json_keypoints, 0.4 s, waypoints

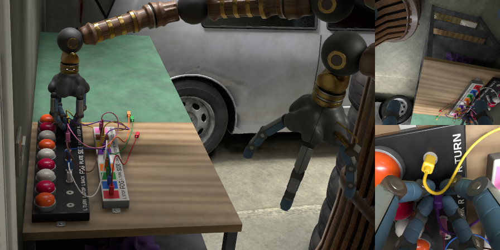R 844 -437 54, 1 6 -100, -58 81 4, 17, tips 0 -18 179, 18 0 179, 1 18 179, -18 0 179. L 394 368 322, 5 -20 -98, 53 83 -15, 195, tips 0 110 179, 110 0 179, 0 -110 179, -110 0 179. Base. Camera 892 1336 885, -23 -88 -42, -97 21 10
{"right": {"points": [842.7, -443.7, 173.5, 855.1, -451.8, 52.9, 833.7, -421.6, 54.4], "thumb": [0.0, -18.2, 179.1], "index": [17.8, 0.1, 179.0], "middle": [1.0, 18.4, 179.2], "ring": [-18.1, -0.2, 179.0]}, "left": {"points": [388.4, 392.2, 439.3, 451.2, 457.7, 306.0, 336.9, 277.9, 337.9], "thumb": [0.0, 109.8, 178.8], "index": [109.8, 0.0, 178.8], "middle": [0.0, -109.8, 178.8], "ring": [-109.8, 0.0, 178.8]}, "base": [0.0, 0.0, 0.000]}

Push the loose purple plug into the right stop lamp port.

{"right": {"points": [842.0, -448.0, 169.4, 854.5, -456.3, 48.8, 832.5, -424.9, 50.5], "thumb": [0.0, -29.2, 179.1], "index": [28.8, 0.1, 179.0], "middle": [-18.1, 13.6, 170.2], "ring": [-10.2, 16.0, 168.1]}, "left": {"points": [388.2, 390.7, 439.7, 451.7, 456.8, 307.1, 337.2, 276.9, 337.5]}, "base": [0.2, -0.1, 0.000]}
